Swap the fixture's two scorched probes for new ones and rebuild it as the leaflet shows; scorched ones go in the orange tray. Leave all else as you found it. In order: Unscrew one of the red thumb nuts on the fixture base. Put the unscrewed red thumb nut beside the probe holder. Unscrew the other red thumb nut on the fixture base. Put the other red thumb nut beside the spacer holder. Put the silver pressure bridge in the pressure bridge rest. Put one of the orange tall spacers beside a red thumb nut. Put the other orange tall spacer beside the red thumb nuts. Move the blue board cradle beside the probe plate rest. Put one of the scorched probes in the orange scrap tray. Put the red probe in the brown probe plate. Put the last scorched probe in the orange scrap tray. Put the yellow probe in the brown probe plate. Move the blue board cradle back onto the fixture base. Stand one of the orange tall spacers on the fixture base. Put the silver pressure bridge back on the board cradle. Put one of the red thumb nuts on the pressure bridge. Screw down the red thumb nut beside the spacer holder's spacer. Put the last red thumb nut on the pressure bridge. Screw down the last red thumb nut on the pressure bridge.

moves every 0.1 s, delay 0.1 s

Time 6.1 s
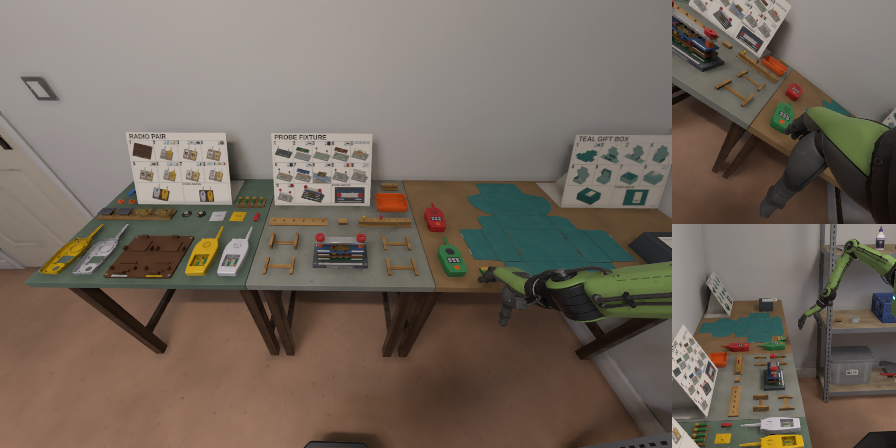C543 R600643334500600500502500600096t515488623i521606624m504606625r487607622e617534272

hold
Rm500498500
Ri498500500m500481499r500489501
Ri496500500m500456485r500458494
Ri495500500m502445462r502437467
Rm502459456r503449447
Ri498500500m502482469r502477457
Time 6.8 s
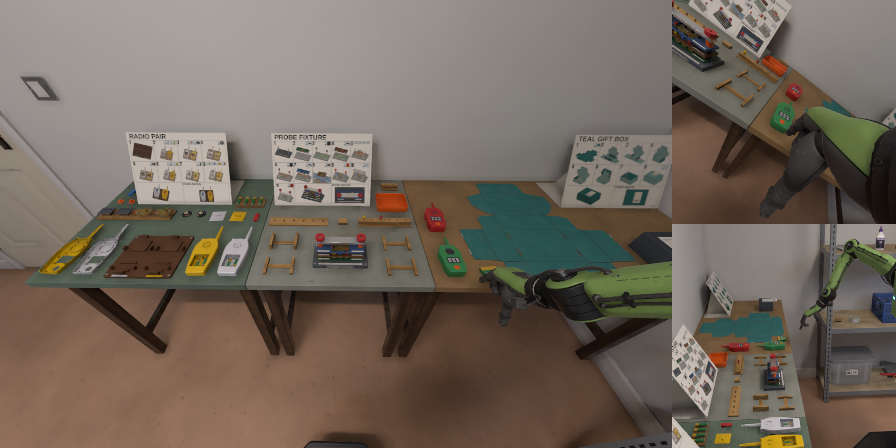C543 R600643334500600500502500600074t515488623i516605624m505548591r489543591e617534272

Rr501496479
Rm500499493r500499493
Rt500501500i500499500r500500495
R499498499501500500500t500509501i500491501
R498494498504500500500t500513501i500488501r500501498
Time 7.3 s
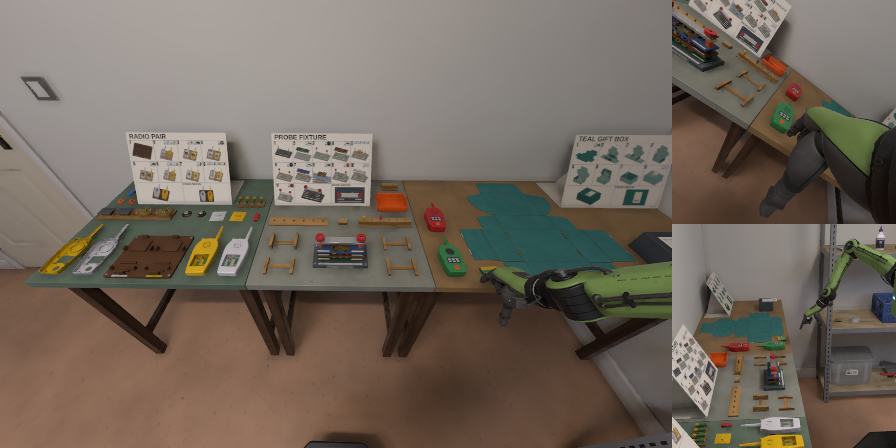C543 R600643333500600501502499600067t515491624i516602625m506543575r490540567e617534272

R497490496507500500500t500515501i500485501
R495487494510501500500i500496500
R493485493512503501500t500517500i500482500m500500498r500500499
R492484494514504502500t500505500i500496500m500500499r501500500
R491486496514506503500t501517499i501483499m500500499r500500499
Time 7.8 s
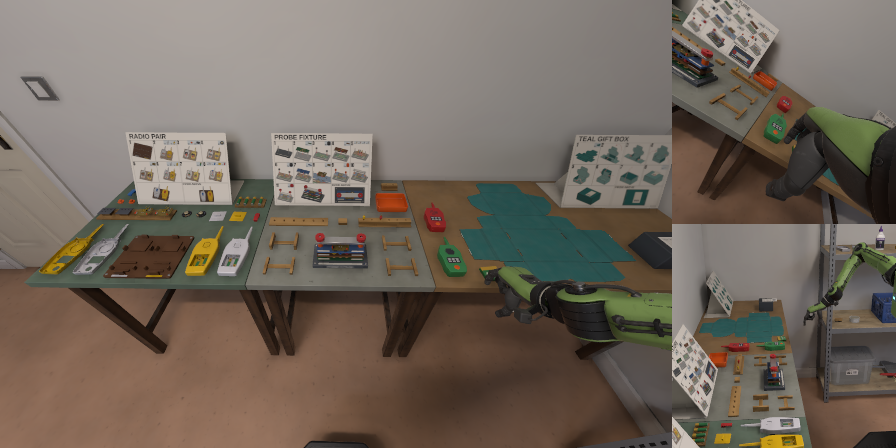C543 R597636332499598520506480598036t515512625i516581626m506543573r490540566e626545251

R491488497514507503500t500496500i500504500m500500501r500500501
R490490499513508503500
R489492500511509503500i499508500
R490494501510510503500
R490496503508512504500
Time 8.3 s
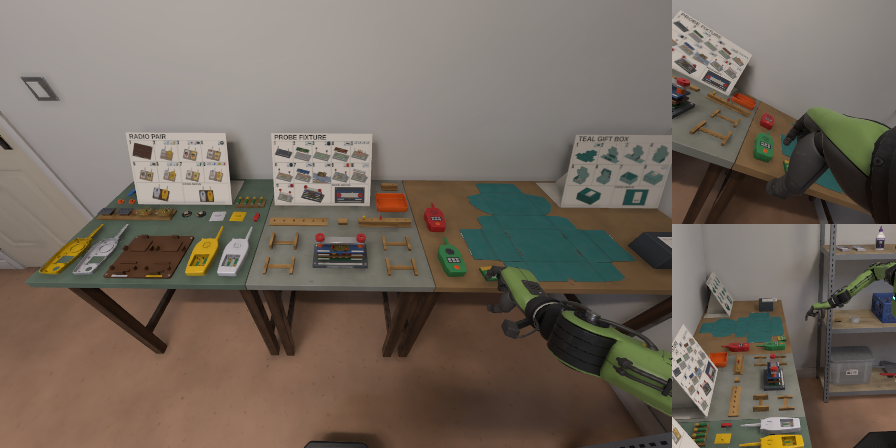C543 R592630332499591541523460589041t515508625i515585625m506543574r490540566e625577230

R489498505506512504500
R488499507504512504500
R487501508501513504500
R486502509498513504500
R483503510494511504500
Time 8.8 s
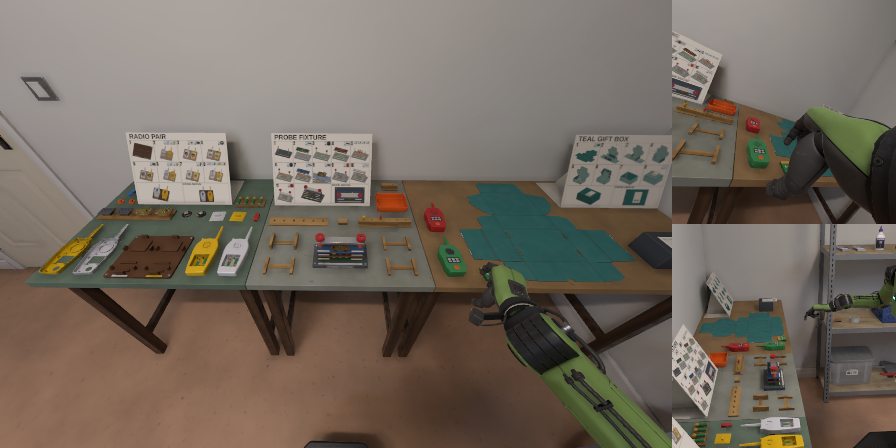C543 R586630335503589545546459579041t515508625i515585625m506543574r490540566e604614228

R482503510490509503500
R480503510487505503500
R479504508485502502500
R479503506483499501500
R480502505483496501500
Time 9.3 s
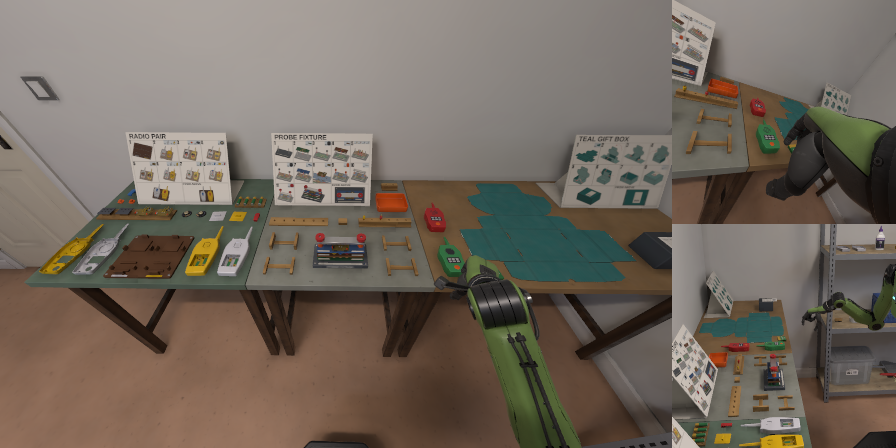C543 R575632339501598521554481582041t515508625i515585625m506543574r490540566e578631248

R482501503486494500500
R485500502489494500500
R488500501491495500500
R491499500493496500500
R495500500496497500500
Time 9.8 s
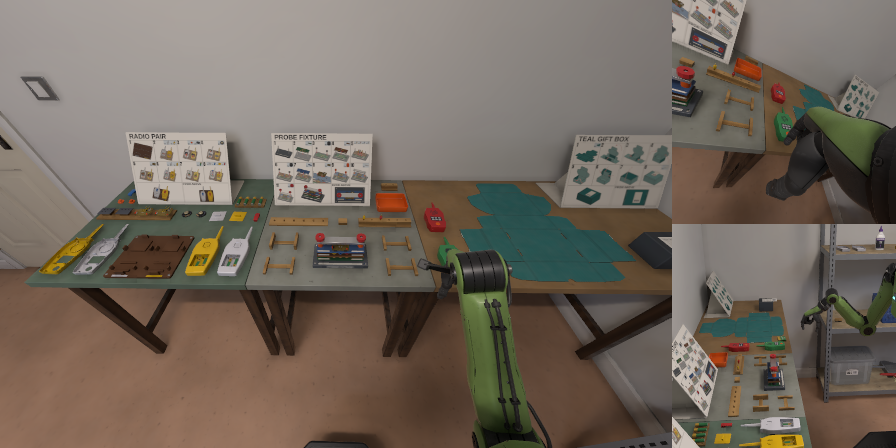C543 R567633339500600501545499589041t515508625i515585625m506543574r490540566e568632261

hold
hold
hold
B501500505
B502500519
R499500501 B504500538
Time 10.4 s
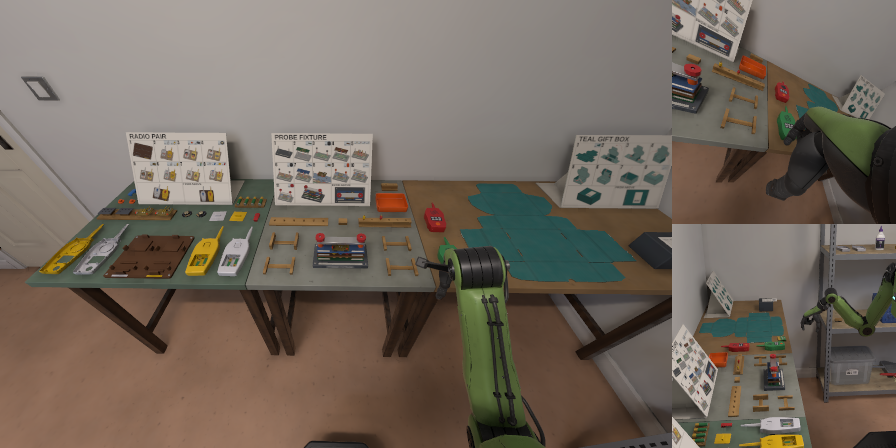C543 R567633339500600500544500590041t515508625i515585625m506543574r490540566e566632263

B506500553
B508500561
R499500501 B508500562
B507500556
B505500545
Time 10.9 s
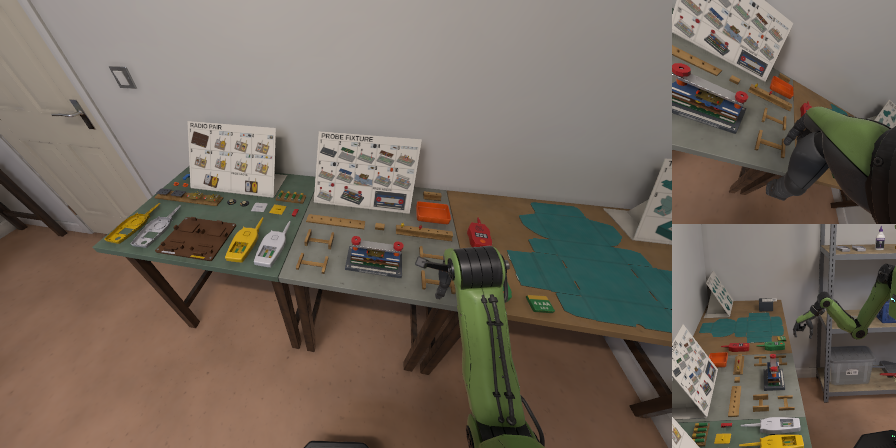C543 R567633339500600500544500590041t515508625i515585625m506543574r490540566e566632263

B503500528
R501499499
hold
R501500499
hold
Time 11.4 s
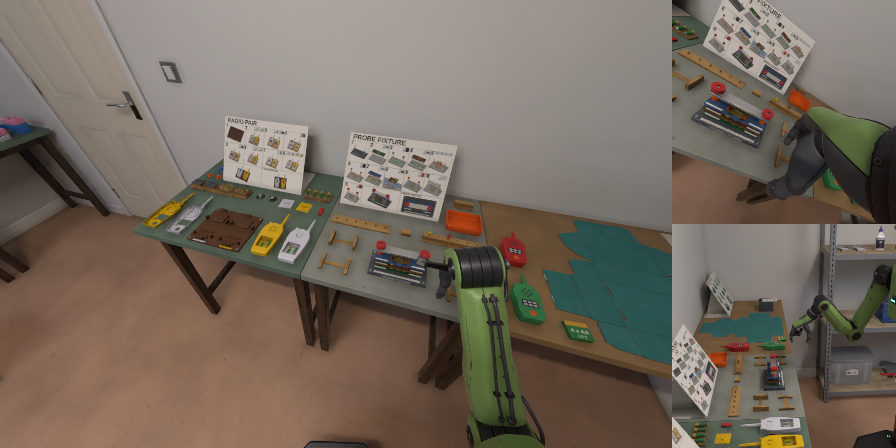C543 R567633339500600500544500590041t515508625i515585625m506543574r490540566e567632262

hold
hold
B502500501
B512500507
B527500515
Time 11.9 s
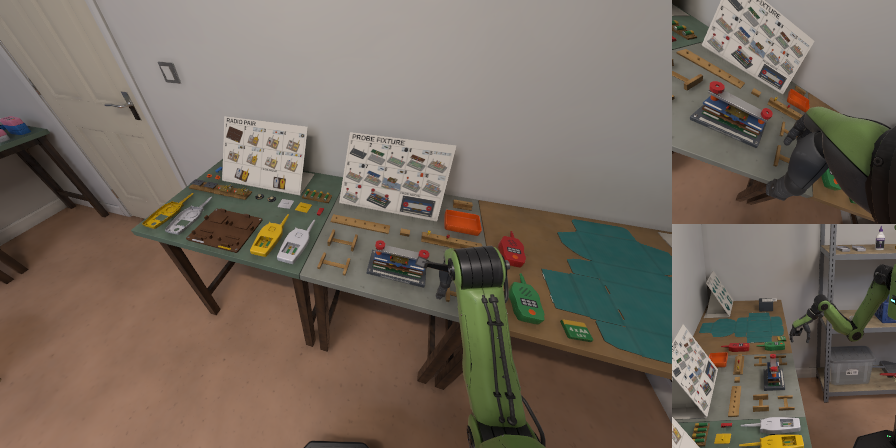C543 R567633339500600500544500590041t515508625i515585625m506543574r490540566e567632264

B541501523
B550501529
B551501529
B545501524
B532501518
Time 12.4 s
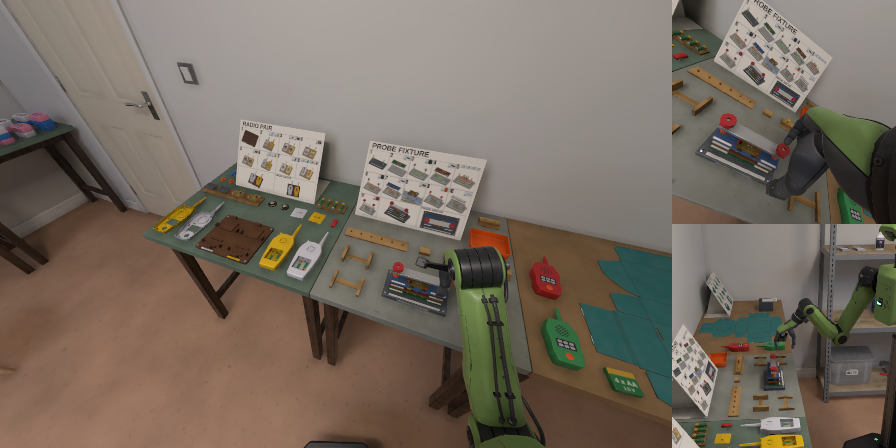C544 R567633339500600500544500590041t515508625i515585625m506543574r490540566e566631263

B516500509
hold
hold
hold
hold
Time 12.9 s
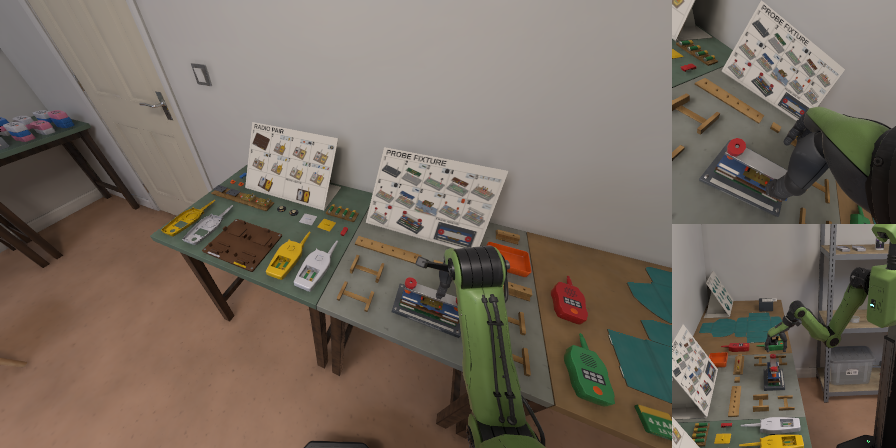C543 R567633340500600500544500590041t515508625i515585625m506543574r490540566e567632262

hold
hold
hold
R504502498500502500500
R510505497500505500500
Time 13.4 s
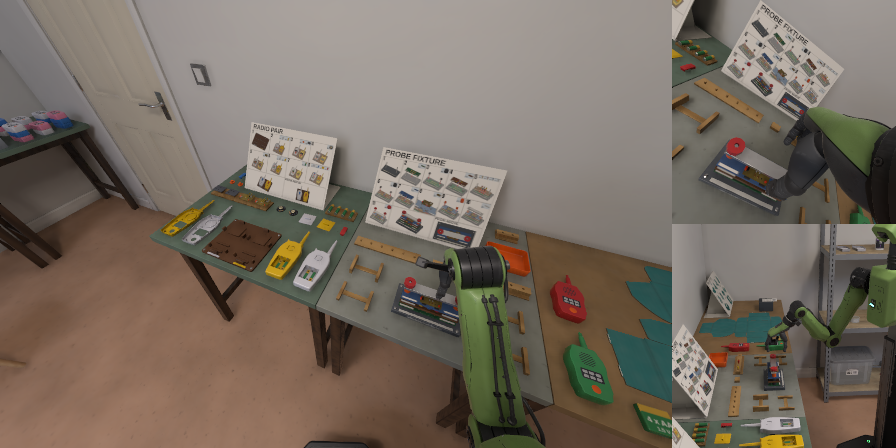C543 R567633339500600500545500589041t515508625i515585625m506543574r490540566e567632261

R518509493500509500500
R524512490500513500500
R528515489500515500500
R527517490500514500500
R520519492500509500500
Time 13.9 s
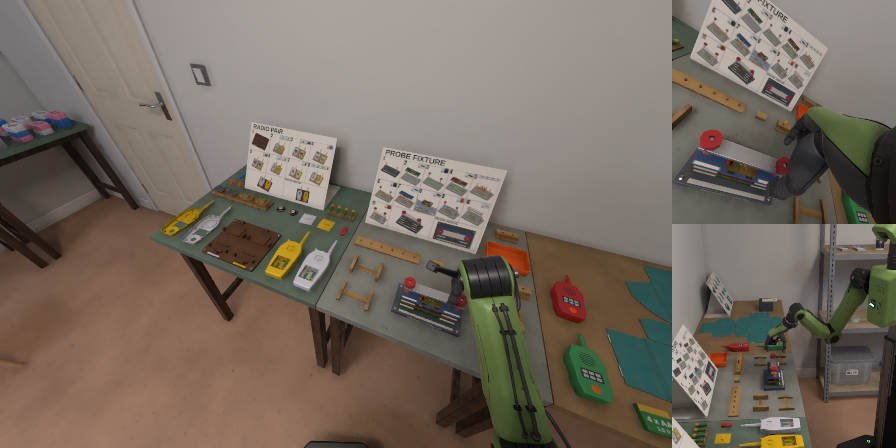C543 R579639335500600500563500578041t515508625i515585625m506543574r490540566e578630253

R512520495500504500500
R506517497
R502513499500499500500
R500507500
hold
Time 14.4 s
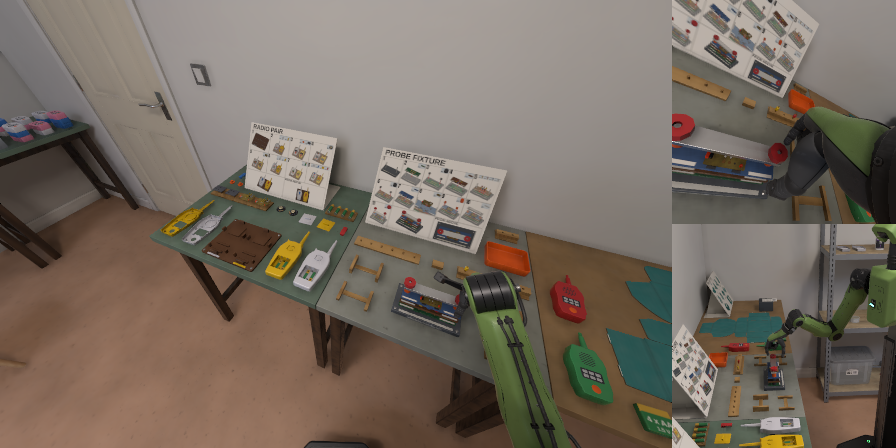C543 R583648333500600500566500575041t515508625i515585625m506543574r490540566e579630248

hold
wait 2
R487500503500493500500
R475500503500486500500
R474499493500488500500
R481500480500493500500
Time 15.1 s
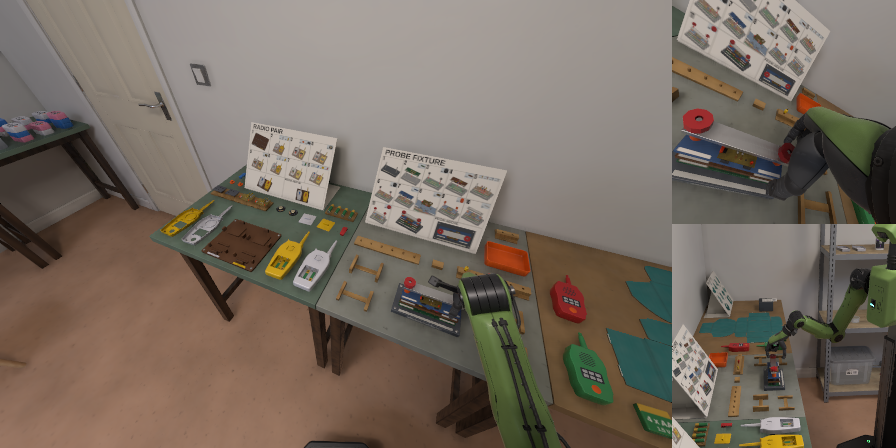C543 R577648333500600500557500582042t515508625i515585625m506543574r490540566e574633246

R495500474500500500500
R509500477500507500500
R521501489500512500500i498498500
R527501504500513500500i497503500
R520501519i496508500
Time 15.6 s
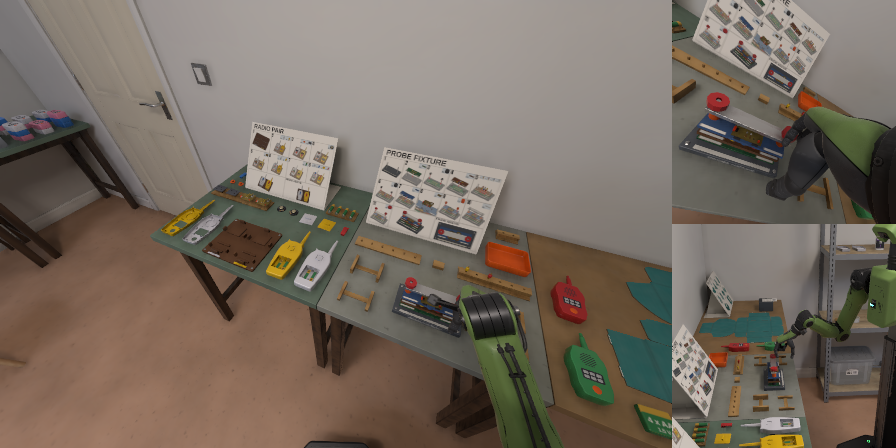C543 R579648325500600501562499578037t515508625i517576625m506543574r490540566e581631241

R508502529499501500500i497513500
R492501526500493500500i499514500
R479500515500488500500i501507500
R477499495500489500500i501500500
R483498480501493500500i502497500
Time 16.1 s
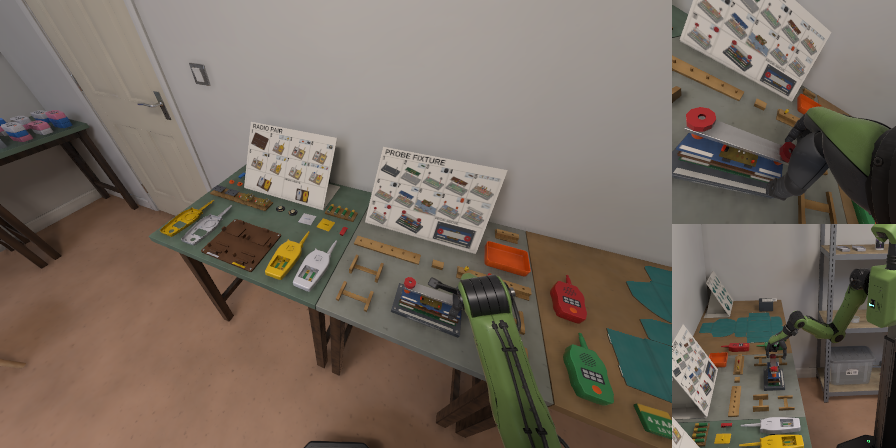C543 R577648333500600500556500583044t515508625i514590625m506543574r490540566e575633246

R496500475500501500500i501496500
R509501478499508500500i500495500
R520501489499512500500i498495500
R527501503500513500500i497501500
R522501519i497507500
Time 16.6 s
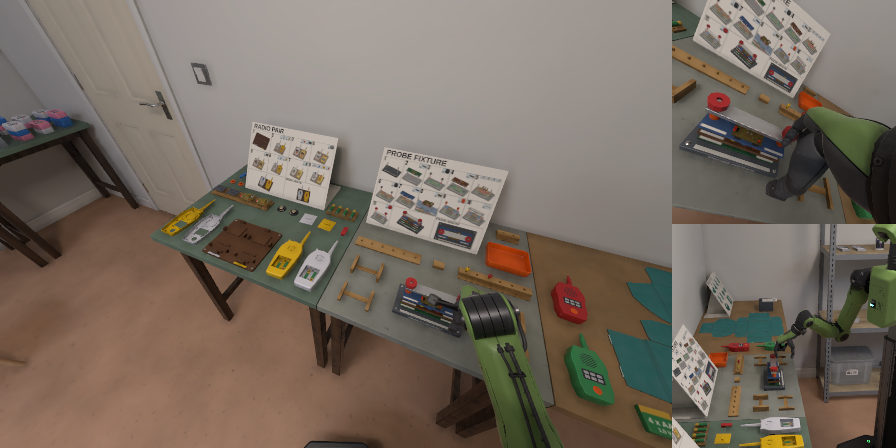C543 R579648325500600500562500578037t515508625i517576625m506543574r490540566e581631241

R509502529500501500500i497512500
R492501527500493500500i498514500
R478499515500488500500i501508500
R476498496500489500500i501502500
R483499480500494500500i502497500
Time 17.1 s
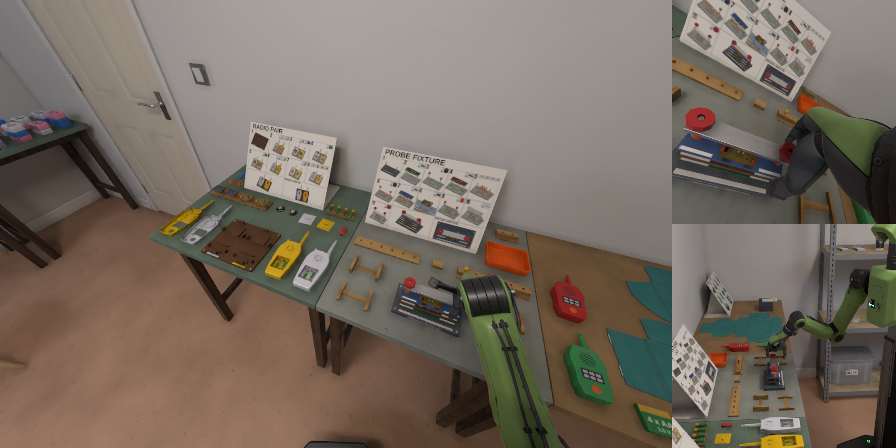C543 R577648333500600500556500583044t515508625i513590625m506543574r490540566e575633246

R497501475500501500500
R509501478500507500500i500495500
R520501489499512500500i498494500
R527501503499514500500
R522501518i497507500
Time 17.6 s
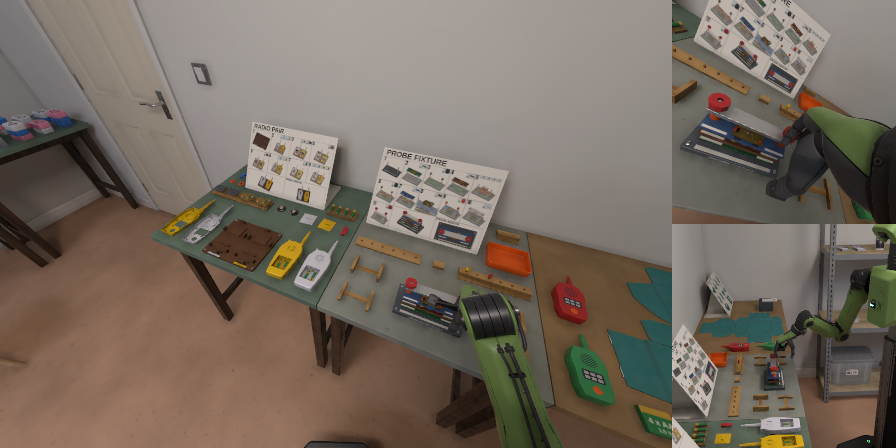C543 R579648325500600500562500578037t515508625i518575625m506543574r490540566e581631241

R509502529500501500500i496513500
R492501528500493500500i497516500
R478499517501488500500i500510500
R476499496500489500500i501504500
R482499480500493500500i502498500
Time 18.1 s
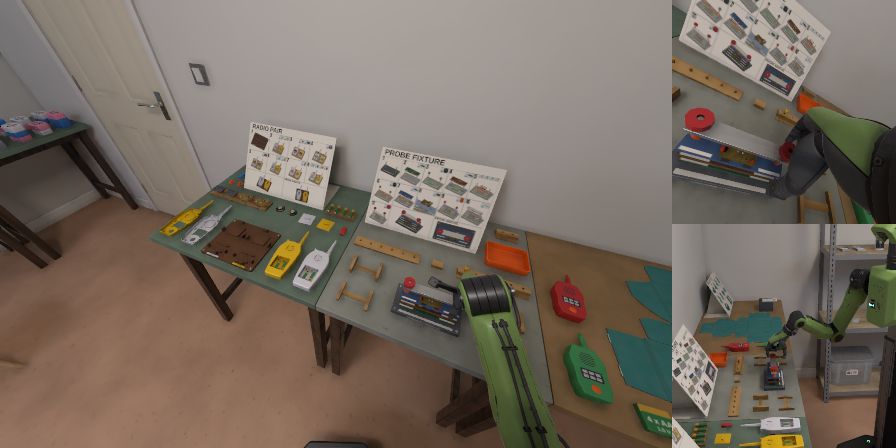C543 R577648333500600500556500583044t515508625i513589625m506543574r490540566e575633246

R497500475500501500500i502496500
R510501478500508500500i501494501
R520501489500512500500i498494500
R527501502500514500500i496499500
R522501518i497507500
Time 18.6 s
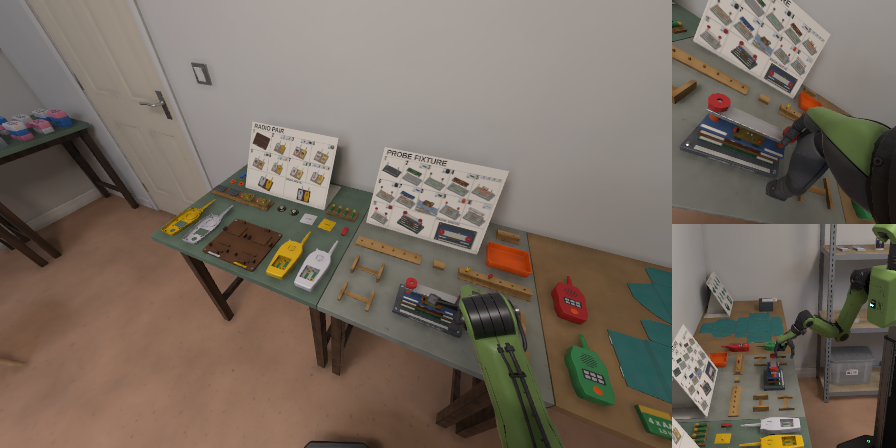C543 R579647325500600501562499578037t515508625i518575625m506543574r490540566e581631241

R512502529499502500500i496512500
R503501524i498514500
R498500512500499500500i500509499
Ri501502500
Ri502498500
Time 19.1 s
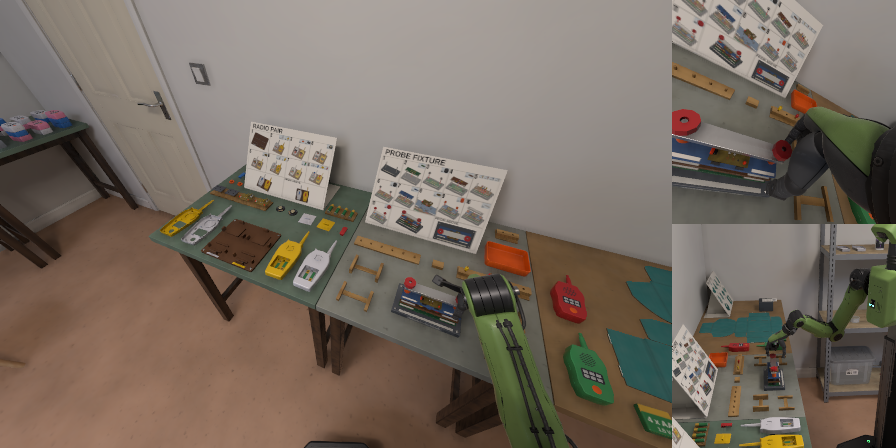C543 R582648332500600500565500576043t515508625i513588625m506543574r490540566e579631247

hold
hold
R500500501
hold
hold
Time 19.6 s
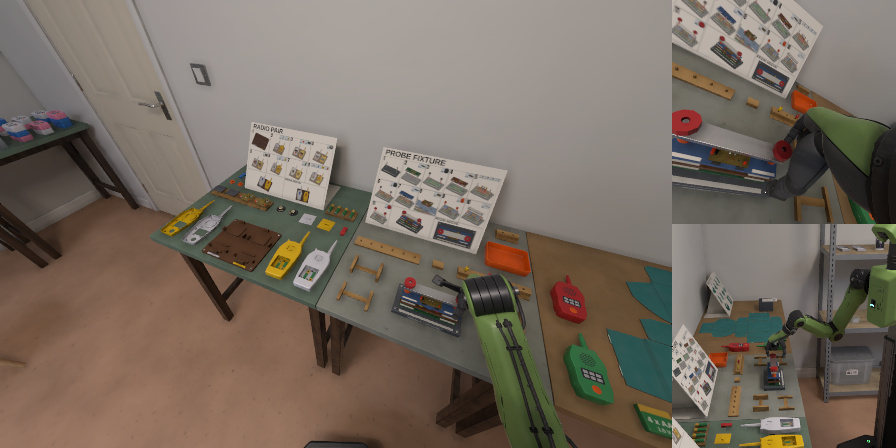C543 R582648332500600500565500576042t515508625i515586625m506543574r490540566e579631247

R490500504500494500500
R480500505500489500500
R477500494500490500500
R482500481500493500500
R495500475500500500500
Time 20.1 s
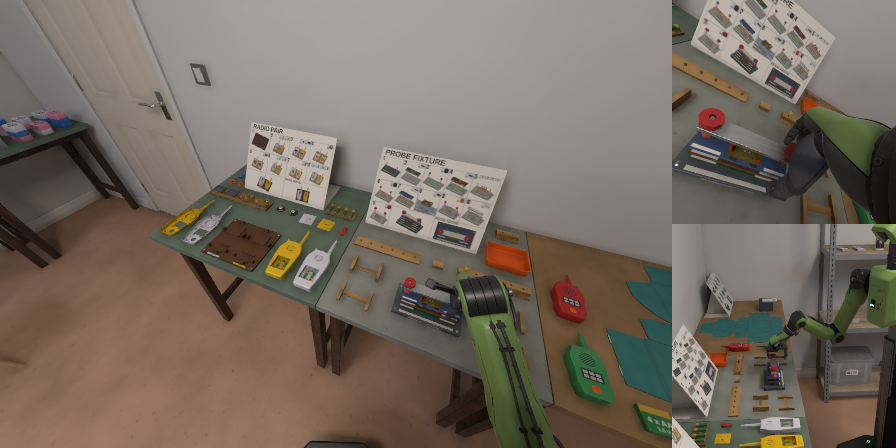C543 R575648331500600500555500584042t515508625i515587625m506543574r490540566e574633244

R508500476500508500500
R520501488499513500500i498496500
R527501503499514500500i496501500
R522502519500508500500i496508500
R509503529500500500500i496513500
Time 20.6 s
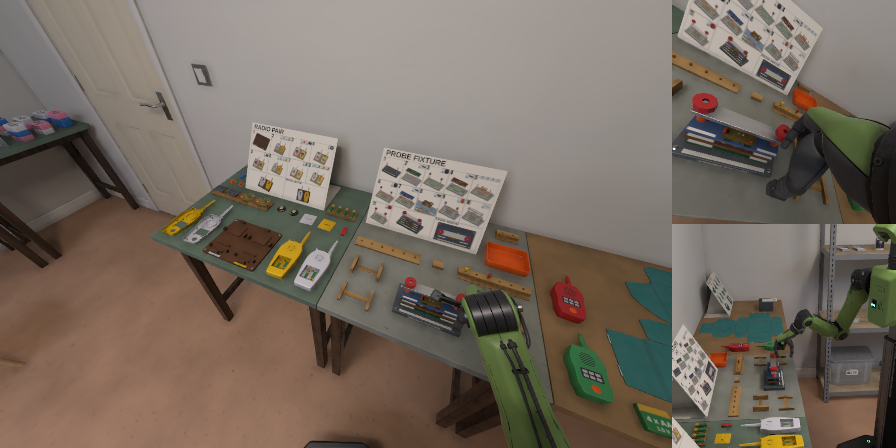C543 R581647326500600500566500575036t515508625i516574625m506543574r490540566e581631244

R492501526500493500500i498514500
R479499514500489500500i500507500
R477499495500489500500i501501500
R483499481500493500500i502497500
R496500475500501500500i502496500
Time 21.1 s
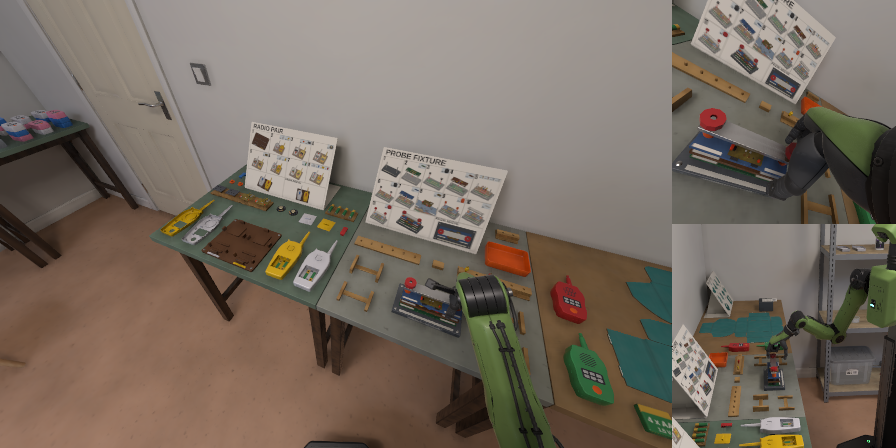C543 R575648331500600500555500584044t515508625i514590625m506543574r490540566e574633244

R509501477500508500500i501493500
R520501488499512500500i497493500
R528501501499514500500i493497500
R524502517i495507500
R511503529500501500500i496513500
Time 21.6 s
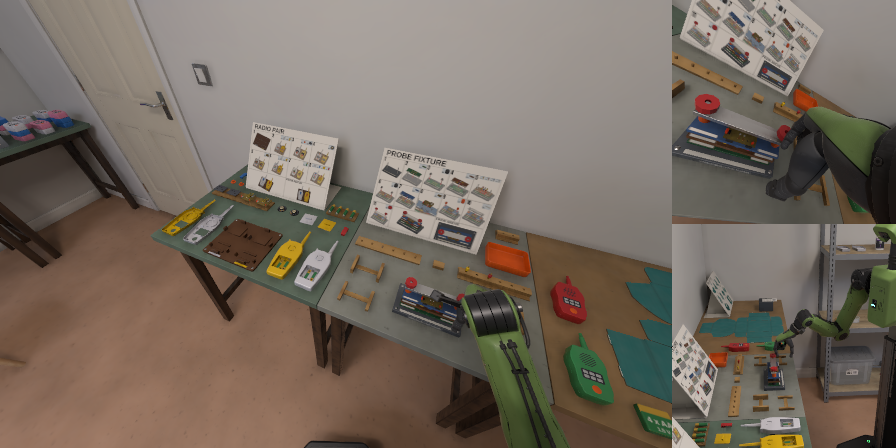C543 R581647327500600500566500575036t515508625i515573625m506543574r490540566e581631244

R492502526500493500500i498513500
R479499514500489500500i500507500
R477498495500489500500i502502500
R483499481500493500500i502499500
R496501475500501500500i502497500
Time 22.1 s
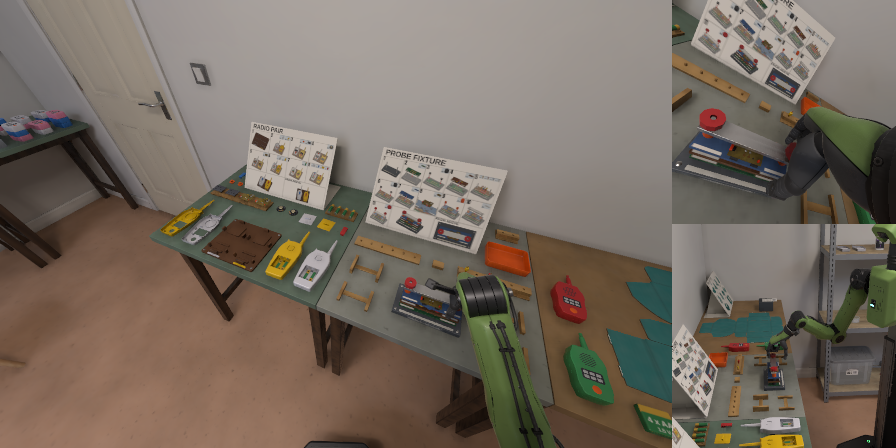C543 R575647331500600500554500584044t515508625i514589625m506543574r490540566e574633244

R509501477500508500500i500494501
R520501488499513500500i498493500
R528502500499514500500i494495500
R524502517i496507500
R512503529499501500500i496513500
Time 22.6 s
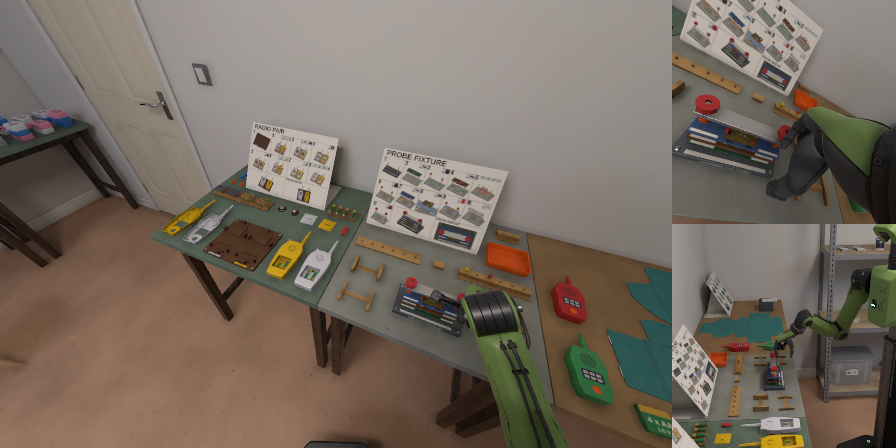C543 R581647326500600501565499576036t515508625i516574625m506543574r490540566e581631244

R492501527499494500500i497511499
R478499514500489500500i498506499
R477498494501489500500i501501500
R484499480500493500500i502498501
R497501475500501500500
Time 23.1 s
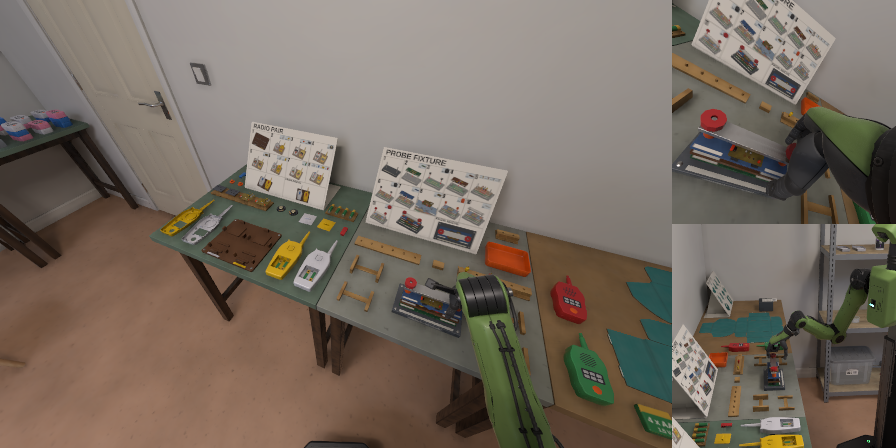C543 R575647331500600500554500584043t515508625i514588625m506543574r490540566e574633245

R509501478500508500500i500497500
R520502489499513500500i498499500
R526501504499513500500i498504499
R520502520i498509500
R509501530500501500500i499510500
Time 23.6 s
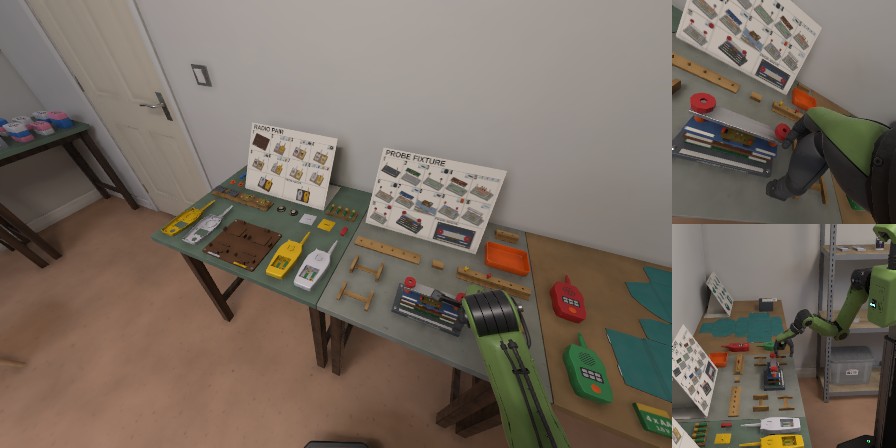C543 R581647326500600500566500575039t515508625i515581625m506543574r490540566e580631244

R498499527500496500500i500505500
R494498518500495500500t500504500i501497500
R499498509500498500500t500512500i501489500
R506499504501502500500i501488500
R508499503501504500500t500510500i500488500
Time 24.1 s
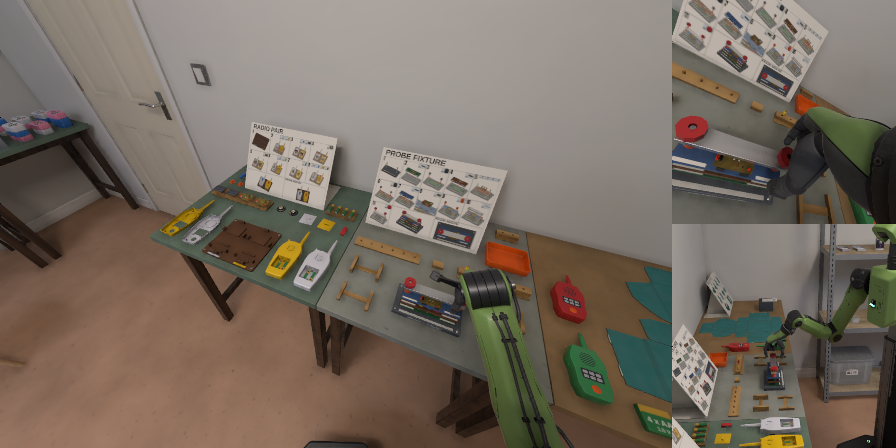C543 R581647336500600500563500578032t515515625i515580626m506543574r490540566e578631251

R507499502500503500500t500509500i500488500
R504499501500502500500t500509500i500493500
Rt500503500i500494500
Rt500501499i500498499
Rt501506498i501493498m500500499r500500498
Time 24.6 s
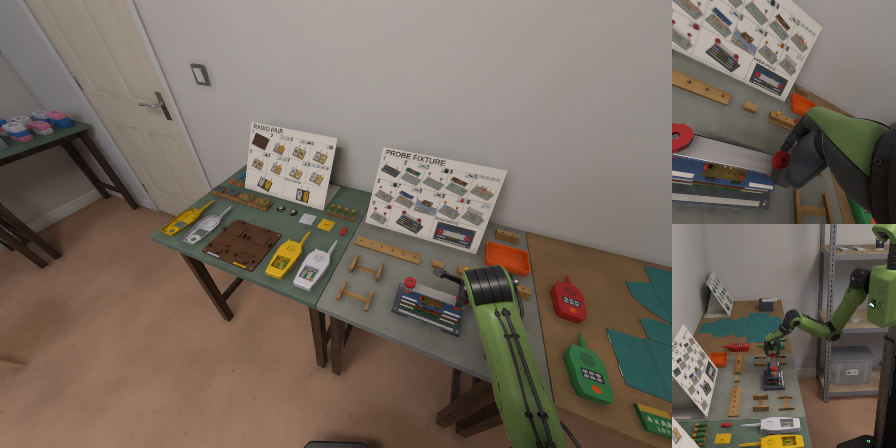C543 R584647337500600500566500575017t515524625i515567626m506543574r490540566e579630251

Rt501513497i501488497m500500497r500500497
Rt501517496i502485496
Rm500500497r500500497
Rt501518495i502485495m500500497r500500497
Rm500500497
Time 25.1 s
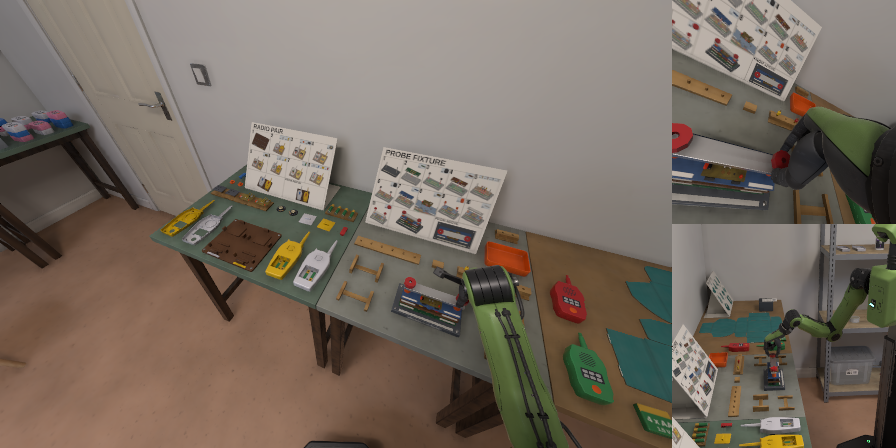C543 R584647337500600500566500575014t515525624i516565625m506544571r490540563e579630251

Rm500500497r500500497
Rm500500497
Rm500500497r500501497
R500499500
R500494500500501500500m500500497r500501498
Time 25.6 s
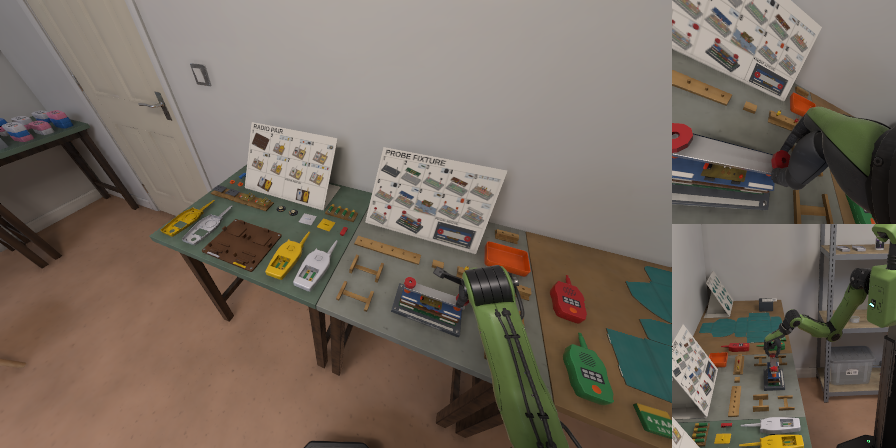C543 R584647337500600500566500575014t515526624i515565625m506544566r490541558e579630251

R501489501
R501486503500502500500i502484495m500501498r500501498
R502486507500502500500
R506492516
R510500526
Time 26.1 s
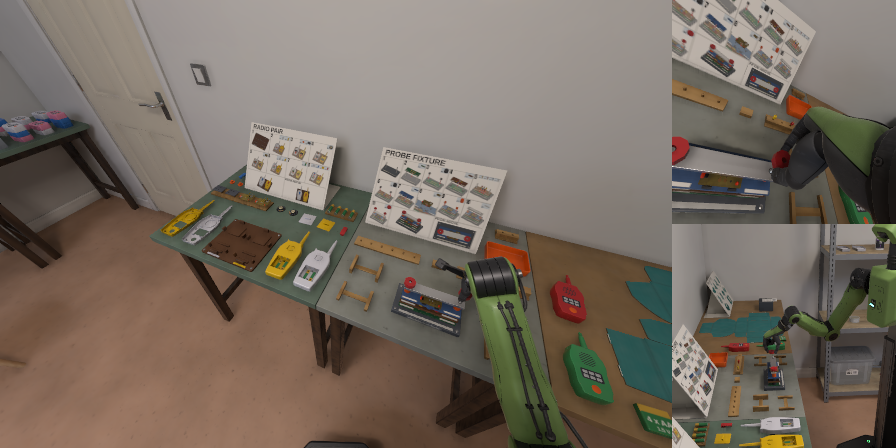C543 R585641339500600501568500573014t515526624i515565625m506544563r490542556e579628258

R512508534500498500500
R513516537500496500500
R512527531500495500500
R509537524501495500500
R507543517501495500500
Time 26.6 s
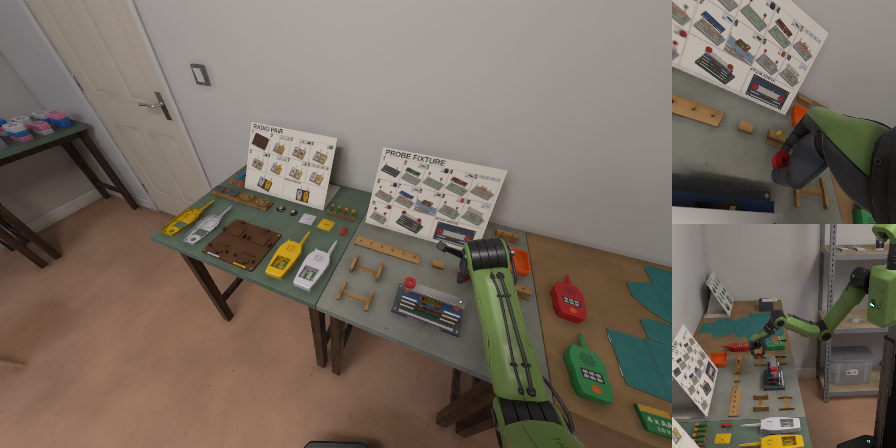C543 R591650356500600499564501577014t515526624i515565625m506545563r490542556e576626267

R505543512501495500500
R502535507501496500500
R501526502501497500500
R501516500501498499500
R500509499t500512497i502488497r500501500
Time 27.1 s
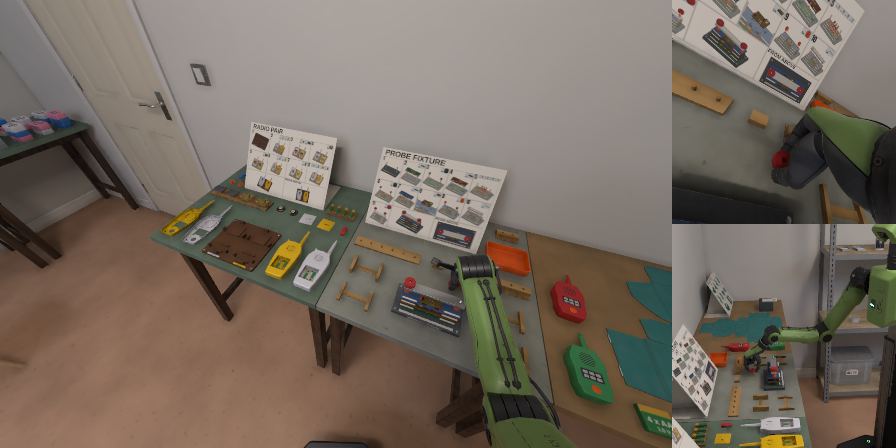C543 R593669361500600500558500581014t515526624i515565625m506545563r490542556e573627267

R500504499500499500500t500504499i501496499r500501500
R500502500t500499500i500501500r500499500
Rt500498500i500502500r500499500
Rt501497500i500503500
Rt500496500i500504500
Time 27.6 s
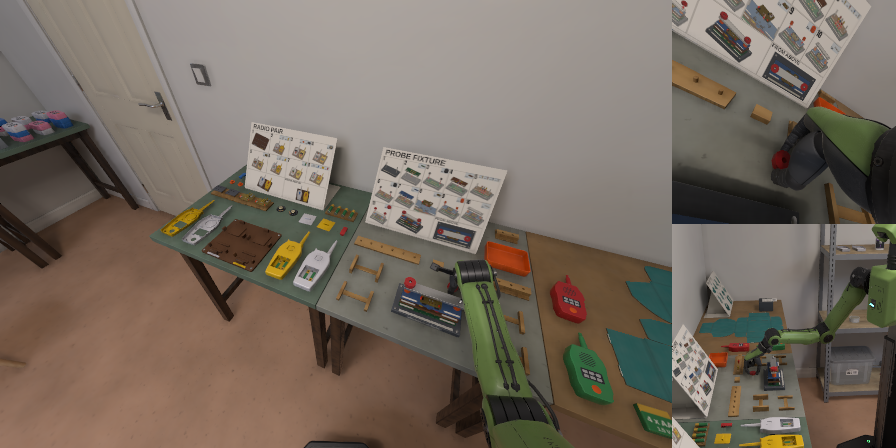C543 R593670361500600500557500582018t515524624i515567625m506545563r490542556e573627267

Rt500495500i500507500m500499505r500499504
Rm500500506r500499506
Rm500500507r500500507
R499500499m500500506r500499506
Ri500501500m500499505r500499504
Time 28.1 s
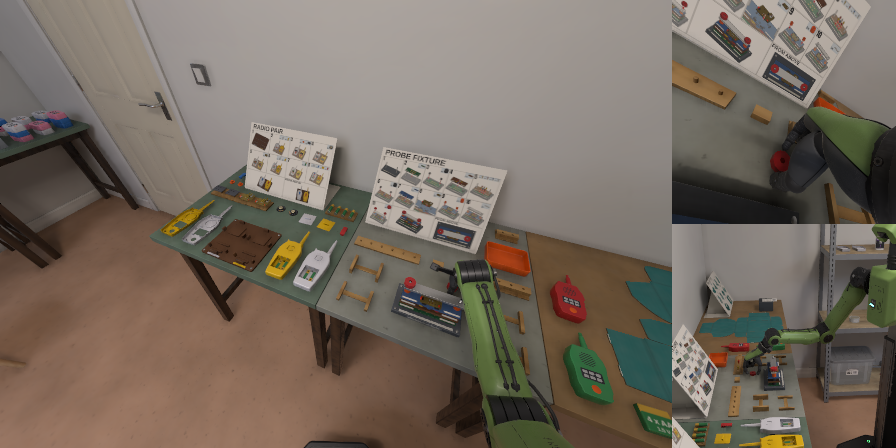C543 R593670361500600500557500582026t515519624i515575625m506544570r490541562e573628266

R500499499r500499503
hold
R500500500
hold
R500497500
R500491500500501500500
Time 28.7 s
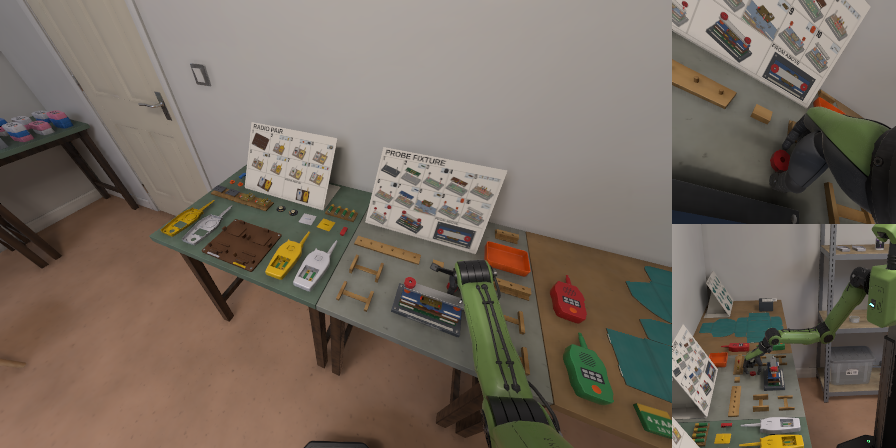C543 R593670360500600500557500582026t515518624i515575625m506543574r490540566e573628266

R499481499500502500500t500491500i500509500
R498469499500503500500t500490500i500510500
R497459498500504500500
R494453497500503500500
R487456495
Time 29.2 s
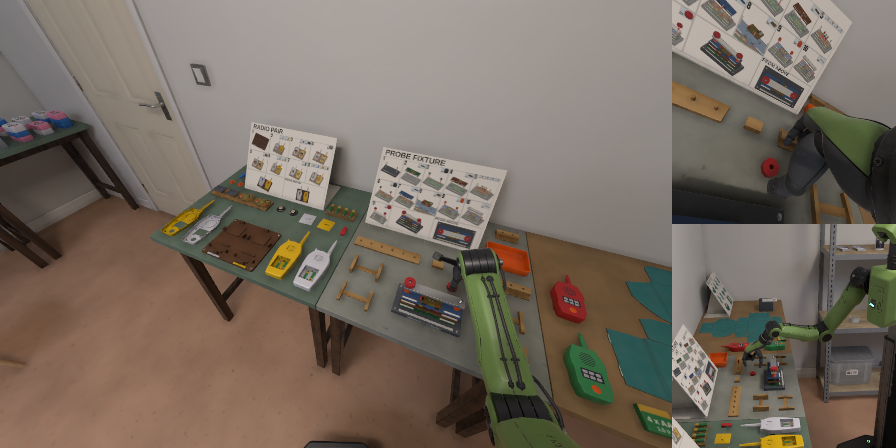C543 R592655360500600501561499579040t515509624i515585625m506543574r490540566e575626269

R479464492499497500500
R469476489499492500500
R460488486499487500500
R456496485500484500500
R455499485500483500500
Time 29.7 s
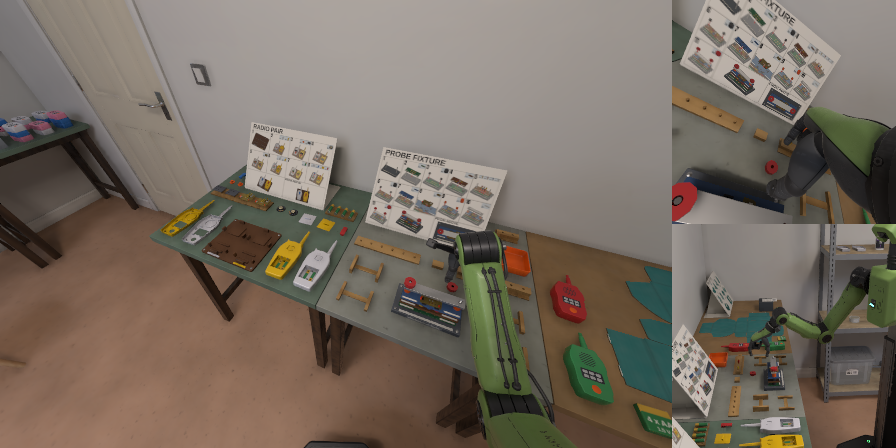C543 R576641354500600500550500587041t515508624i515585625m506543574r490540566e568629267

R456501486499483500500
R459502487499484501500
R466505489500487501500
R476512492500490500500
R486516496500494500500
